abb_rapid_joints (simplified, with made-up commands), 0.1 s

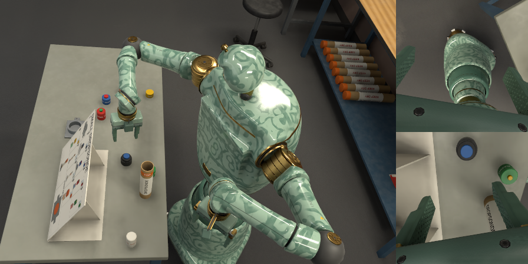R joints 86 60 -81 128 119 -111 25, 392 -241 207, 4 1 -100, -98 20 -4, 72. L joints 137 69 -112 133 -107 113 -135, 343 287 328, 0 0 -100, 36 -93 0, 110. Torso joints 317. Base. Camera 785 649 1409, -42 -50 -76, -85 50 15
T_ROB_R: MoveAbsJ [86.0,60.2,-80.9,128.5,118.6,-111.1,25.0], v10, fine, tool0;
T_ROB_R: g_MoveTo 72.0;
T_ROB_L: MoveAbsJ [137.2,69.5,-111.9,132.7,-107.2,113.1,-134.8], v10, fine, tool0;
T_ROB_L: g_MoveTo 110.0;
Set_torso [317.5];
Set_base [0.0,0.0,0.0];

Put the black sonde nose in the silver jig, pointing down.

T_ROB_R: MoveAbsJ [77.3,61.9,-82.8,128.5,107.1,-104.1,27.9], v400, fine, tool0;
T_ROB_L: MoveAbsJ [137.3,69.5,-111.8,132.8,-107.2,113.2,-134.8], v10, fine, tool0;
Set_base [-0.1,0.1,0.0];
